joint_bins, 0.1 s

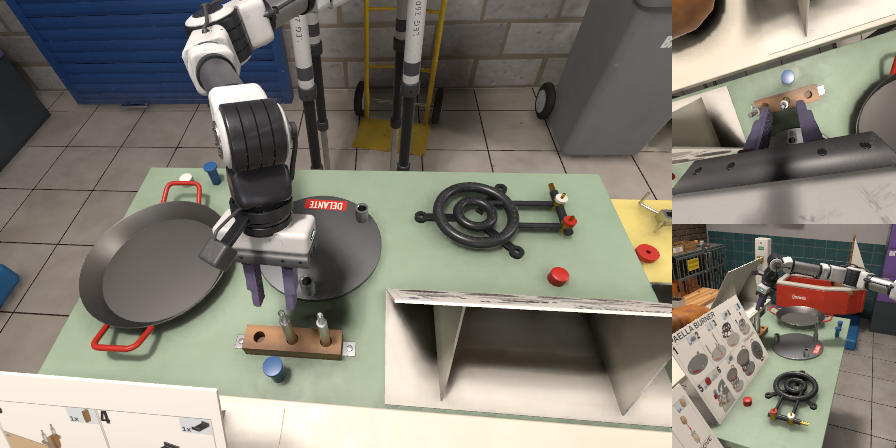R joints 45 88 -79 73 -106 84 33, 924 -114 168, 33 -4 -94, -11 -99 1, 34. Torso joints 642. Base. Camera 1148 4 616, -61 -7 -79, -3 100 -7

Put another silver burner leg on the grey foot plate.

127 128 128 127 128 128 128 79 128 128 128 128
